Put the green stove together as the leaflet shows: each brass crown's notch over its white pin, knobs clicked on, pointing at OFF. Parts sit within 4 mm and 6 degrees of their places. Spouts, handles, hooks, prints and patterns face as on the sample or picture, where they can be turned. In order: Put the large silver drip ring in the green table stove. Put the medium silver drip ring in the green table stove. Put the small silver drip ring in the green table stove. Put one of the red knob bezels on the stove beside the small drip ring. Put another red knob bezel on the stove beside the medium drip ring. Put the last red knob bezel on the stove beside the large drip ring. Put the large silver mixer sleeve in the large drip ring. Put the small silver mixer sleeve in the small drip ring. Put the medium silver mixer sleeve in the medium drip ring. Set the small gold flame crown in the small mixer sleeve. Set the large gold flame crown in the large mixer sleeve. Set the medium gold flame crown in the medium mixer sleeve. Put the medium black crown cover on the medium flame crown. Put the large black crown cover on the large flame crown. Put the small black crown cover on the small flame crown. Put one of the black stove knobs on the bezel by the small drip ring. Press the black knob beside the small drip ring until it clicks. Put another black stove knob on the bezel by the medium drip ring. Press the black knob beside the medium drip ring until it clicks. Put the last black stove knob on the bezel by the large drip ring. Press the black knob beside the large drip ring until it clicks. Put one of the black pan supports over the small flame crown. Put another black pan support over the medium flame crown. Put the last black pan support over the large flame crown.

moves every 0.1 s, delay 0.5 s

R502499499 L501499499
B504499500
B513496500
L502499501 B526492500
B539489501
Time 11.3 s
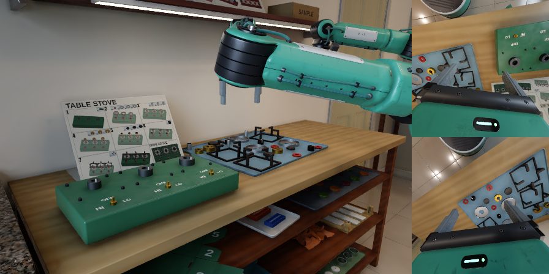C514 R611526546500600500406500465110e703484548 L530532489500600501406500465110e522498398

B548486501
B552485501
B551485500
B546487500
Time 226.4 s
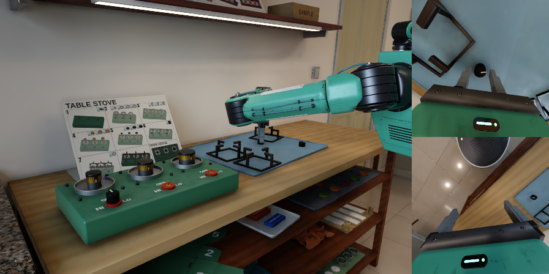C514 R696525557500600499400500492110e784488578 L568592593500600501499501400043e533541505

L500499499500500500465
hold
hold
hold
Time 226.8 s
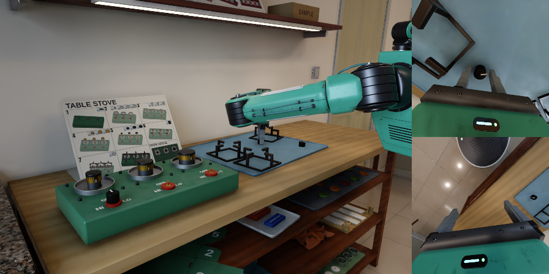C514 R696525557500600499400500492110e784488578 L569593593500600501499501400043e534542505

L499491497
L497483493
L490475482500502500500
L484473469500505500500e482486474
L478475458500511500500e477485461
L475480453500516499500e478486457
L473486451499521499500
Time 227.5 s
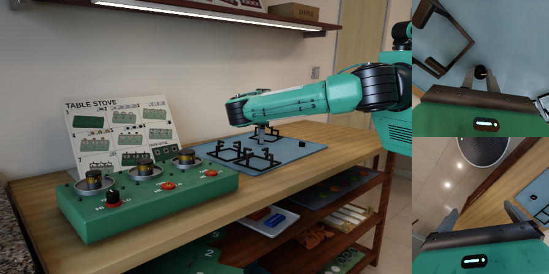C514 R696525557500600499400500492110e784488578 L568592592500600501499501400027e533541505

L473489450499525500500
L473491449499527500500
L473491449499527500500
L474492449499527499500
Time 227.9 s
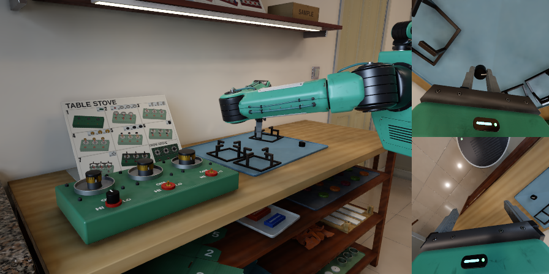C514 R696525557500600499400500492110e784488578 L562582581500600502492502400027e526536494

L474492450499527499500
L473492450500527500500
L473493449500528500500
L474493449499528500500
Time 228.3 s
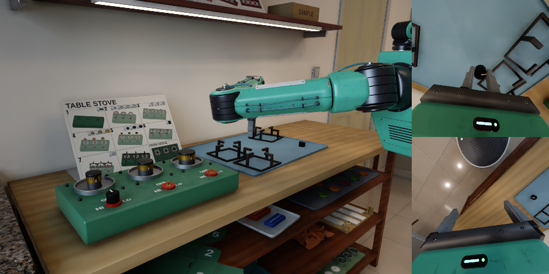C514 R696525557500600499400500492110e784488578 L551577561501600501459502409027e518531473

L473492450499527500500
L473492450499527500500
L474492450500527500500
L474492449500528499500
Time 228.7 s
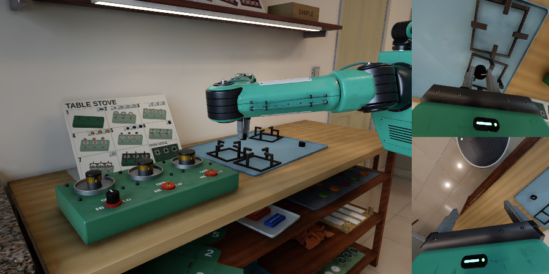C514 R696525557500600499400500492110e784488578 L539574540501600501427502431027e516526449

L473492449500528500500
L473492449500528500500e521486458
L474492450499527500500
L474492450500527500500
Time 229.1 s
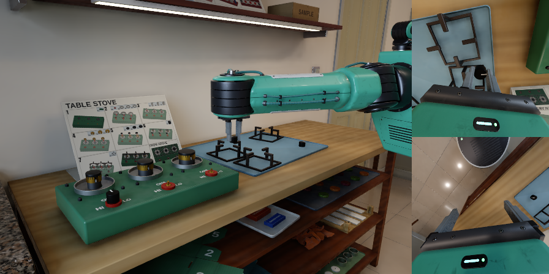C514 R696525557500600499400500492110e784489578 L527572520501600500407501465027e519519426

L474492450500528500500
L473492450500528500500
L474492450499527500500e521493475
L473492449500527500500e521494477
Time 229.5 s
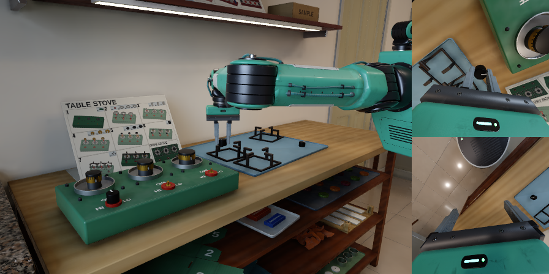C514 R696525557500600499400500492110e784489578 L516569499501600500400501504027e527511406

L474492450500528500500e520496479
L474492450500528500500e519497481
L474494450500527501500e517498484
L474497450500524501500e515499486
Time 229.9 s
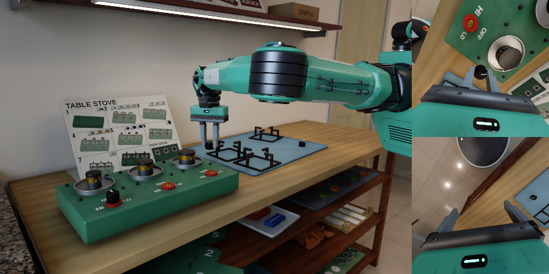C514 R696525556500600499400500492110e784489578 L504566478501600500409502542027e537506392

L474501451500521500500
L476510454500514500500
L480517461500508501500
L488519476499504501500
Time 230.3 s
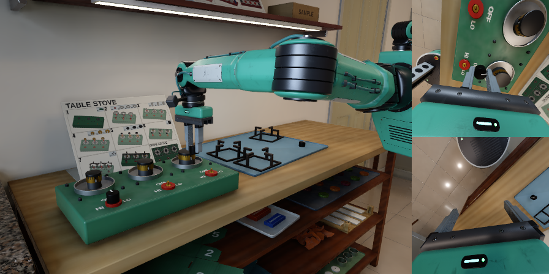C514 R696525557500600499400500492110e784489578 L492563458501600499432502574027e546504382

L495517489
L500510497
L501503499
hold
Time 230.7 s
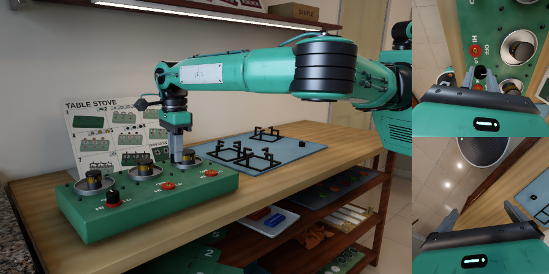C514 R696525557500600499400500492110e784488578 L481565437501600499456501590027e551504377

hold
hold
hold
L502498501
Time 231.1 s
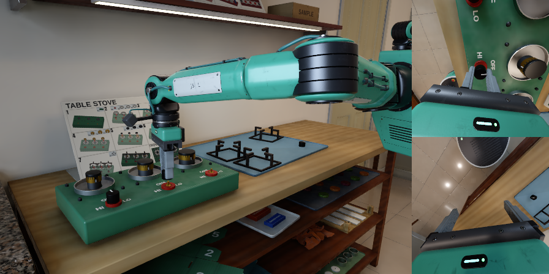C514 R696525557500600499400500492110e784488578 L477572431500600498459502591027e552505377

hold
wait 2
L502501500502500501500
L502503500503500501500
L502503499
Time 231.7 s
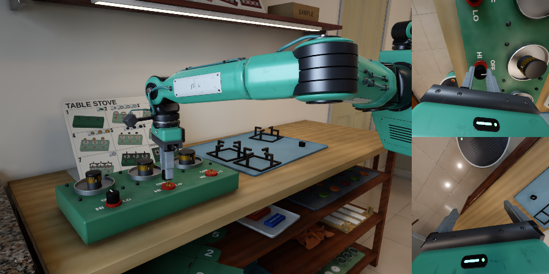C514 R696525557500600499400500492110e784488578 L477572431500600498459502591027e552505377

L502502499
L501503500
L501503500
L501502499
hold
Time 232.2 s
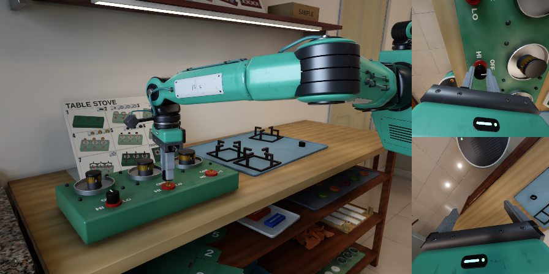C514 R696525557500600499400500492110e784488578 L478573432499600500459499591027e553505376

hold
hold
L501501500
L501504500500500500516
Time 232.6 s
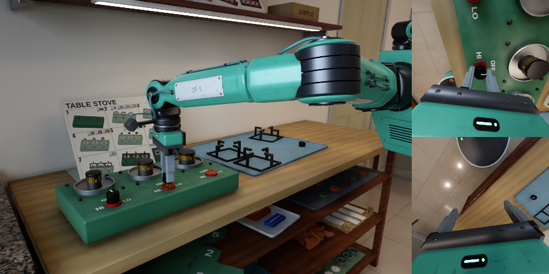C514 R696525557500600499400500492110e784488578 L478574431499600501459499591027e553505376

hold
hold
hold
hold
L501494499
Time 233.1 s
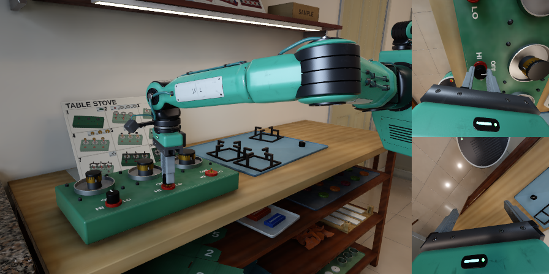C514 R696525557500600499400500492110e784488578 L478575431499600501459499591027e552505376

L501489499
L502487499
L502488500
L501493500
hold
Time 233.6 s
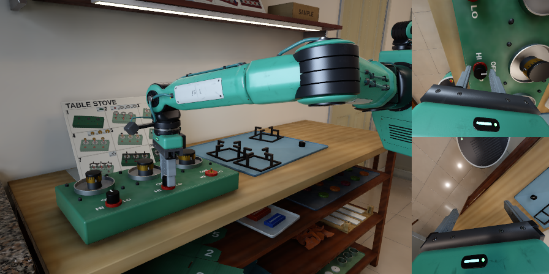C514 R696525557500600499400500492110e784488578 L478576432500600501459499591043e552505376

L501498499
L501498499500500500465
hold
hold
